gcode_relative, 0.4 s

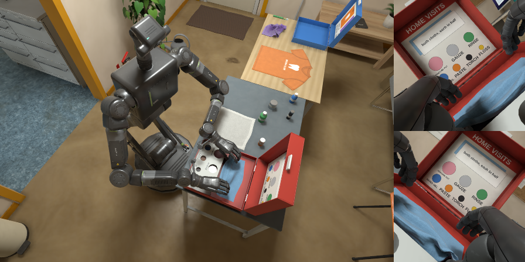R 569 -98 809, 48 28 -83, 72 41 55, 56, tips 15 14 125, 21 86 126, 4 84 126, -13 88 123, -29 88 110. L 521 73 808, 55 2 -84, -84 -3 -55, 53, tips 16 -17 125, 21 -87 126, 4 -84 126, -13 -87 122, -29 -86 110. Base. Camera 657 -475 1949, -30 43 -85, 78 62 3

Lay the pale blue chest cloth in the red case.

T1 G91 G1 X-0.6 Y0.4 Z21.4 A0.0 B0.0 C0.0 S77.3
T1 M100 (thumb) 0.2 -7.7 -1.4
T1 M100 (index) 0.1 0.9 -0.1
T1 M100 (middle) -0.1 2.0 0.0
T1 M100 (little) 0.9 0.4 -0.3
T2 G91 G1 X-0.4 Y0.7 Z20.6 A0.0 B0.0 C0.0 S79.7
T2 M100 (thumb) 0.0 10.1 -2.0
T2 M100 (middle) 0.0 -2.1 -0.5
T2 M100 (little) 0.1 -2.1 -0.5
M100 (base) 0.3 0.1 0.0
